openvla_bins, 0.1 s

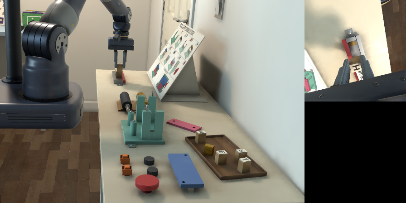R -145 -162 1755, -7 95 31, -99 -2 -16, 25. Base. Camera 490, 7 -95 -32

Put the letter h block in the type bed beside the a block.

128 134 130 128 128 128 2 128 128 128
